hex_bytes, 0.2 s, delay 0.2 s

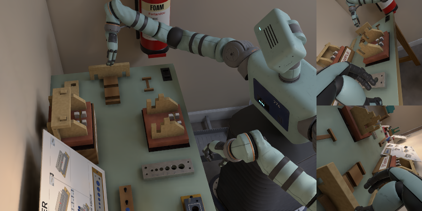R -197 985 1177, -33 94 -6, 16 -1 -99, 36, tips 13 15 104, 20 63 105, 6 64 105. L 188 959 658, 0 100 0, 76 0 -65, 23, tips 12 -21 104, 20 -57 105, 6 -58 105. Base. Camera 1931, 1 73 68, 100 -1 0

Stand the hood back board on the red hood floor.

8097FA80180A8097F68ED800800800800800800800800800800800800800800800B6C800800800800800800800800800800800800
